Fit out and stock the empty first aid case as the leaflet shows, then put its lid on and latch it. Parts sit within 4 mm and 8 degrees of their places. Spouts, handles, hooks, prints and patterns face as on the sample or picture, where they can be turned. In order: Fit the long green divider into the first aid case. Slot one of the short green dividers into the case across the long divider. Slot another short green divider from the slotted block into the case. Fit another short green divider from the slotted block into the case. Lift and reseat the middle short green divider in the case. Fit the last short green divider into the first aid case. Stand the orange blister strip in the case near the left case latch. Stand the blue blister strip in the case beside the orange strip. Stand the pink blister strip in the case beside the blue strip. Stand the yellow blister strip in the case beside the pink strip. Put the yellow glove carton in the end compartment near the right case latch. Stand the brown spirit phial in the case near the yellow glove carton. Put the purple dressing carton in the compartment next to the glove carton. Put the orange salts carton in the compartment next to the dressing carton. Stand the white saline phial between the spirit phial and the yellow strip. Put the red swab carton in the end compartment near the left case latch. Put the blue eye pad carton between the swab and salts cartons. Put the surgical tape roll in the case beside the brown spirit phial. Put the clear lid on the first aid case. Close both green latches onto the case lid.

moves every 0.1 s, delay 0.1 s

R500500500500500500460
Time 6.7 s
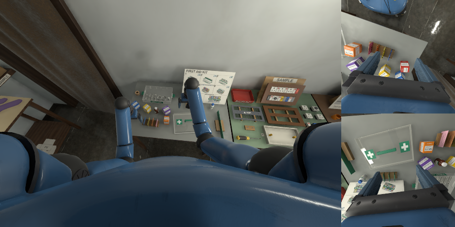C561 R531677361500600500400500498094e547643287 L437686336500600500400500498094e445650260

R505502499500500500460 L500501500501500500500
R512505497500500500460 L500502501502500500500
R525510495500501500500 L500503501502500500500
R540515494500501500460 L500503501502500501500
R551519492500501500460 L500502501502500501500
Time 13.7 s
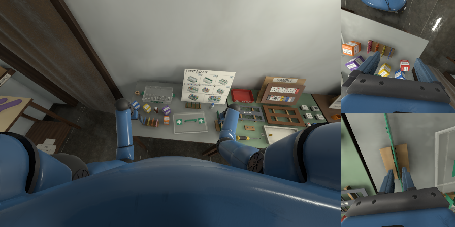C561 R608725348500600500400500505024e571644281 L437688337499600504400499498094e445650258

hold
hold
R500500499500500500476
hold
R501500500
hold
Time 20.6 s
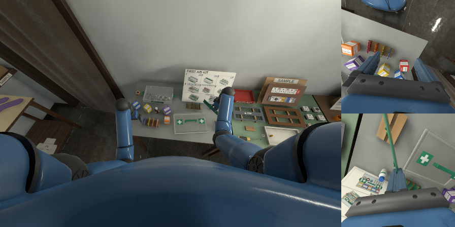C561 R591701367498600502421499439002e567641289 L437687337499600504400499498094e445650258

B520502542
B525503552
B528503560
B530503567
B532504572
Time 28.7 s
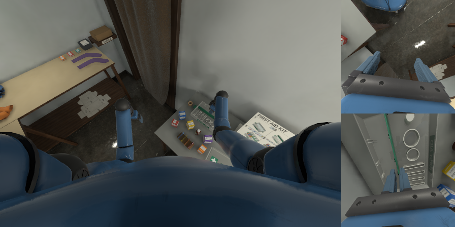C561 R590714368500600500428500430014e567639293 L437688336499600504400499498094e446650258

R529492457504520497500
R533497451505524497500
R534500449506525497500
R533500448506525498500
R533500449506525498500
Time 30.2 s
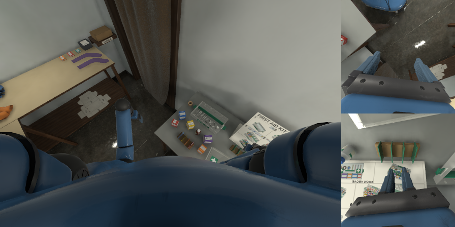C561 R639708287525593526418505558022e548650249 L437688337499600504400499498094e446650258

R512508480504509500500
R506506491501505500500
R502504496500502500500
hold
hold
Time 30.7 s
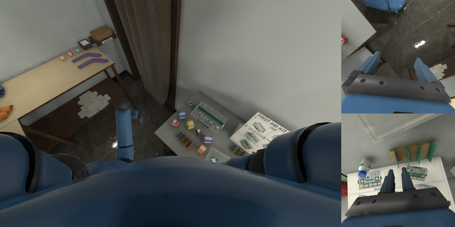C561 R645712277528591529429500570022e549651250 L437688337499600504400499498094e445650258

hold
R500505501
R501512502
R501518502
R501522501
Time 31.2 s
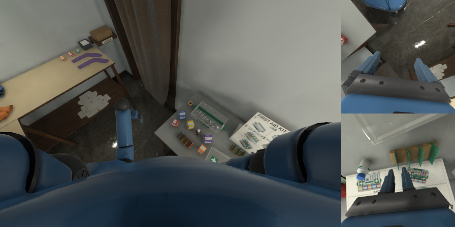C561 R645715277529591529429500570022e549651250 L437688337499600504400499498094e446650258

R500521501
R500518501
R500513500
R500507500
R500503500
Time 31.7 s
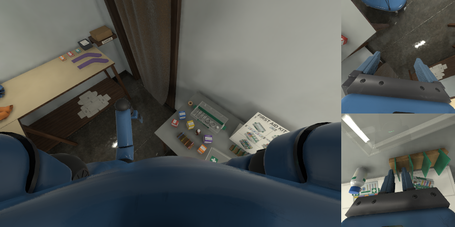C561 R645725278528591529429500570022e552651250 L437688336499600504400499498094e445650258

hold
hold
R499500500500499500478
hold
R500500499
hold
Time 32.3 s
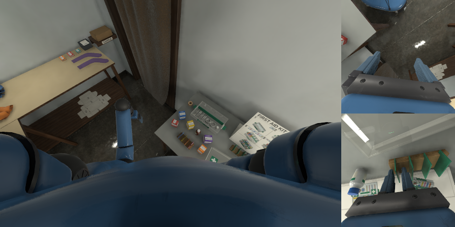C561 R645726278528591529428500570022e552651250 L437688336499600504400499498094e445650258

R500499500
hold
hold
hold
R500494500
R500487500
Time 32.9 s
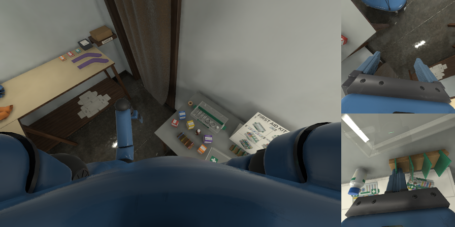C561 R645726278528591529428500570002e552651250 L437688337499600504400499498094e445650258

R500477500
R500469501
R498465505499500500500
R494466511499500501500
R488473523498500502500
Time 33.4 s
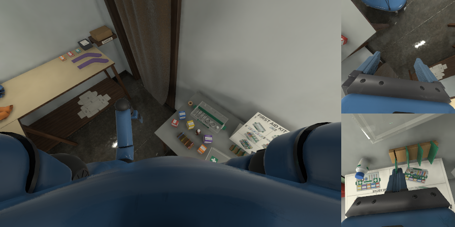C561 R645712279529592528428501570002e549651250 L437688337499600504400499498094e445650258

R484482535497500503500
R479490545496500504500
R476495551496500504500
R475497554496499504500
R474497554496499505500
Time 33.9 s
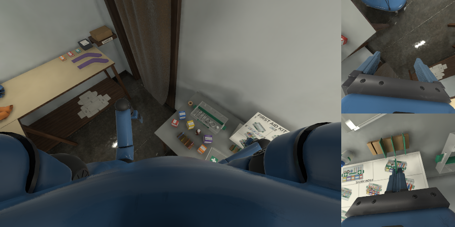C561 R635703299524595522429501570002e551651248 L437688337499600504400499498094e445650258

R472497553497500504500
R471498553498500503500
R470500552
R469501552
R468502551
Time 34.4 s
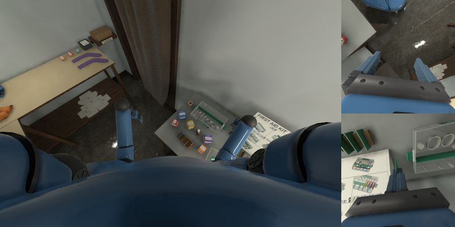C561 R619702329518597516428502570002e559650256 L437688337499600504400499498094e445650258

R468502551
R468501551
R468501551
R468501551500499501500
R468501551
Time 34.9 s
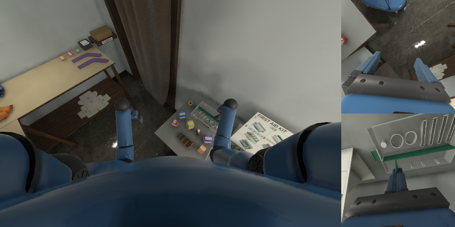C561 R602703357518597517428502570002e563648273 L437688337499600504400499498094e445650258

R468501551501500501500
R469502549
R472507543
R478512534501499501500
R486518522
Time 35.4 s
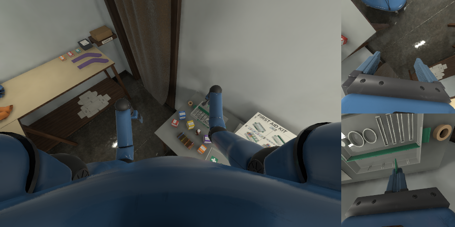C561 R583705386517597517428501570002e561636300 L437688336499600504400499498094e446650258

R493521511
R498518504
R500512500
R501505499
hold
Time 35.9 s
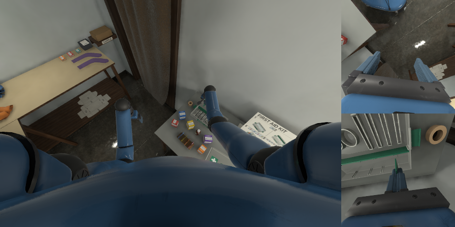C561 R580714391516597517428500569002e561632305 L437688336499600504400499498094e445650258

hold
R500500500
hold
R500500500
R500502499
R500504499
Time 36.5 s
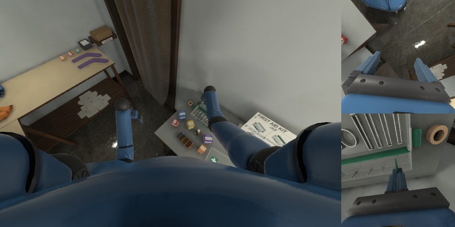C561 R580715391516597518428500569002e561632306 L437688336499600504400499498094e445650258

R500505499
R501505501501500499500
R502504502502500497500
R501503501504500496500
R500504499505500495500
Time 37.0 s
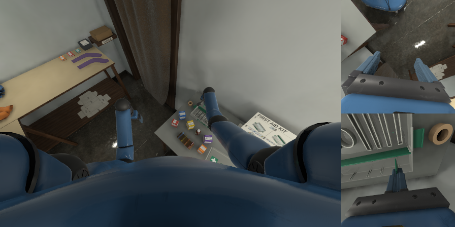C561 R581717391519596520428500569002e561631306 L437688336499600504400499498094e445650258

R499504499505500495500
R499504499505500496500
R499505499504500497500
R500506499503500497500
R500506499502500498500
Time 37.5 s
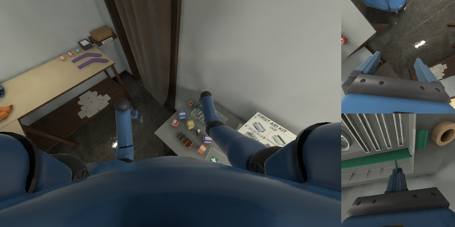C561 R581719391527592528428500569002e559635301 L437687337499600504400499498094e446650258

R500507499
R500507499
R500507499
R500507499
R500507500
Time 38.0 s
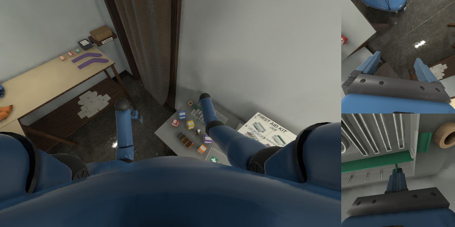C561 R581722391528591529428500569002e558635301 L437688337499600504400499498094e446650258

R500507500
R500507499
R500507500
R500507500
R500506500
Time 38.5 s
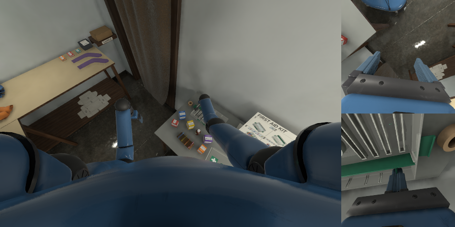C561 R581726391528591529428500569002e559633304 L437688337499600504400499498094e446650258

R500506499
R500506499
hold
hold
hold
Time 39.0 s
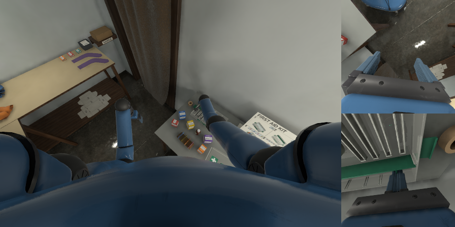C561 R581727392528591529428500569002e559632307 L437687337499600504400499498094e446650258

R500501501
hold
hold
hold
hold
R500500500500500500500
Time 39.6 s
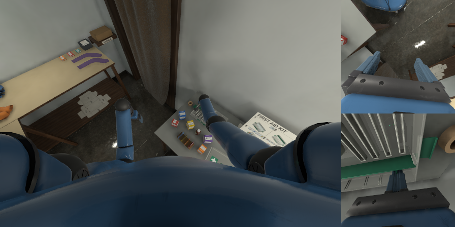C561 R581727391528591529428500569002e559632306 L437687337499600504400499498094e446650258

hold
hold
hold
R500500500500500500511
hold
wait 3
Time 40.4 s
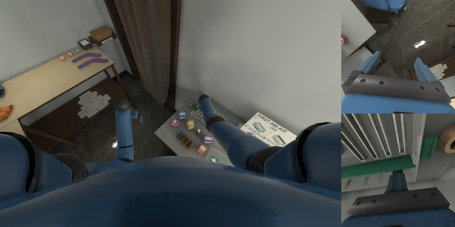C561 R581727391528591529428500569002e559632306 L437687337499600504400499498094e445650258

hold
R500499500
R500496499
R500490498
R500478499
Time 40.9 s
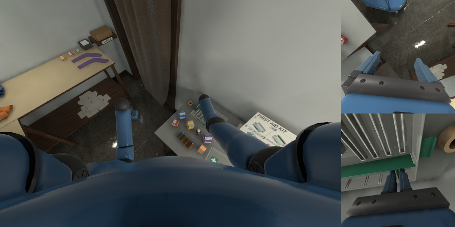C561 R580726391528591529428500569013e558633305 L437688336499600504400499498094e445650258

R501469497500500500509
R505467490
R511472481499500501500
R518481468498500502500
R524490457498500502500
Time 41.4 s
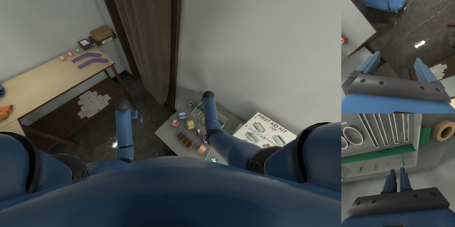C561 R584710385527592529428500569021e559641292 L437688336499600504400499498094e446650258

R528497450498500501500
R530499447498501502500
R530500445498501502500
R530500445497500502500
R530501446497500502500
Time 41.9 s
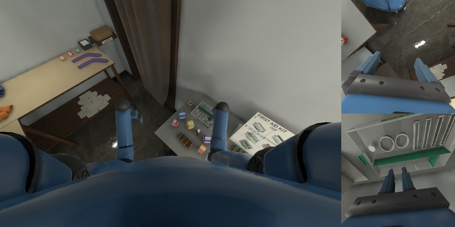C561 R600708353523594525428499569022e559650264 L437687337499600504400499498094e445650258

R530501446497501501500
R530500445497501501500
R530500446498500502500
R530500446498500502500
R530500446497501502500
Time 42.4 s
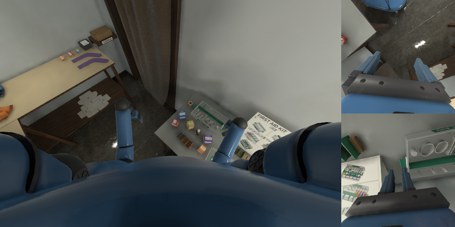C561 R615708326519596521428499569022e555651251 L437688337499600504400499498094e445650258

R530500446497501502500
R530500446497501501500
R529501447497500501500
R528502449497500502500
R525504457
